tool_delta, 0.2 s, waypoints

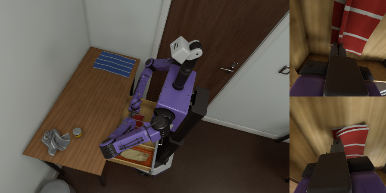R 86 1333 720, 0 100 0, 98 0 -22, 3. L 46 1333 535, 0 100 0, 98 0 -21, 8. Base. Camera 1365, 11 82 56, 99 -14 0

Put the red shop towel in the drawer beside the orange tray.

R500500500500500500515 L500500500500500500497 B500500500
